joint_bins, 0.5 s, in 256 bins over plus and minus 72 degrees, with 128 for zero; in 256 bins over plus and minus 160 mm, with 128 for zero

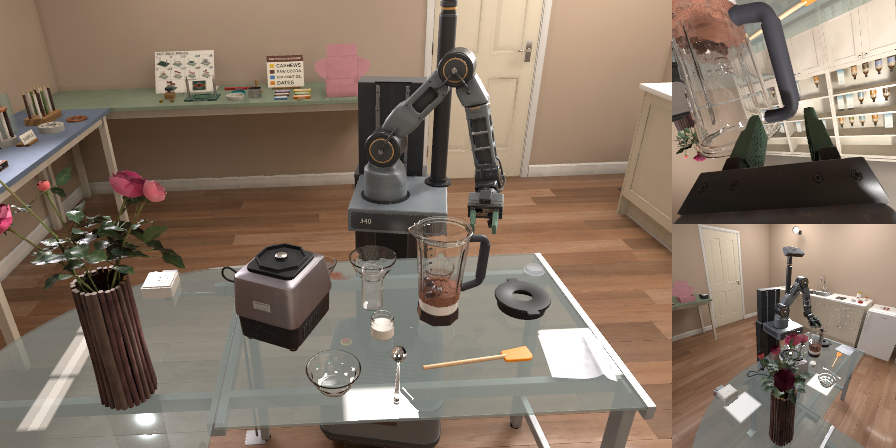R joints -81 33 133 -86 66 -11, 280 292 250, 91 -11 -40, 14 99 6, 46. Torso joints 587. Base. Camera 1635 140 927, -88 -17 -45, -18 98 -3

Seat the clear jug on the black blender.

130 144 128 111 127 134 126 128 128 128 128
